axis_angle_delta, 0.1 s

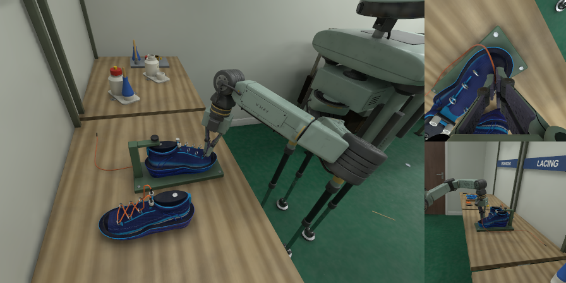R 667 -91 101, 18 0 -98, -63 77 -11, 2. Base. Camera 954 359 577, -43 -64 -64, -87 48 10

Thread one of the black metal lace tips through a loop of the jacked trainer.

position: 0.4 0.1 0.1; rotation: -0.41 -0.09 0.91 9.9; gripper: 0.0
base: 0.0 0.0 0.0
